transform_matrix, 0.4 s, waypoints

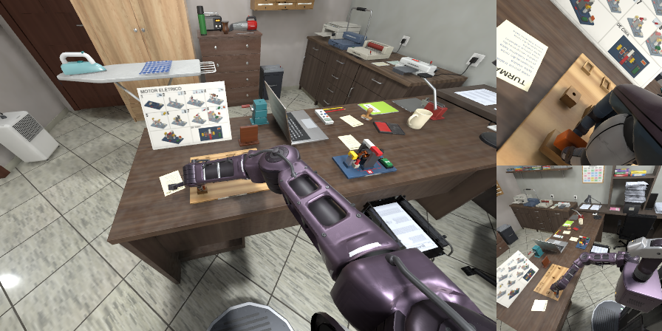R 592 73 50, 0 0 -100, 100 0 0, 1, tips 13 29 104, 14 49 105, 5 37 61, -8 34 54, -18 33 49. Base. Head -13 46. Camera 130 -18 613, 68 -15 -72, -22 -98 0
matrix: 0.000 1.000 0.001 0.592 1.000 0.000 -0.001 0.073 -0.001 0.001 -1.000 0.050; gripper: 0.001; thumb: 0.013 0.029 0.104; index: 0.014 0.049 0.105; middle: 0.005 0.037 0.061; ring: -0.008 0.034 0.054; little: -0.018 0.033 0.049
base: 0.000 0.000 0.000
head: -0.219 0.799

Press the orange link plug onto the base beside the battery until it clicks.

matrix: 0.001 1.000 0.001 0.591 1.000 -0.001 -0.001 0.071 -0.001 0.001 -1.000 0.074; gripper: 0.000; thumb: 0.014 0.040 0.101; index: 0.015 0.038 0.101; middle: 0.005 0.037 0.057; ring: -0.009 0.034 0.051; little: -0.017 0.033 0.046
